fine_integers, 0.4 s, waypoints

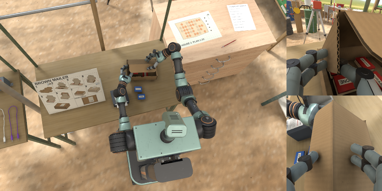R 629 -43 172, -7 73 -68, 98 -9 -20, 57, tips 0 -37 146, 12 37 146, -12 37 146. L 653 93 102, 87 -43 -23, -43 -90 6, 0, tips 0 -1 144, 12 -18 146, -12 -19 146. Base. Camera -67 204 1601, 31 -11 -95, -18 -98 6
62926,-4328,17235,-18400,-15355,-5954,5720,0,-3734,14555,1152,3653,14636,-1151,3740,14637,65338,9298,10182,21975,-4473,17166,16,0,-109,14356,1151,-1808,14582,-1151,-1861,14628,0,0,0

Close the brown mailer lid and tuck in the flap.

62709,-4576,17138,-18551,-15202,-6024,5636,0,-3751,14543,1152,3688,14655,-1151,3539,14637,65216,9679,10298,21973,-4474,17116,2095,0,1605,14379,1152,-2836,14579,-1152,-2891,14622,6,-2,-2
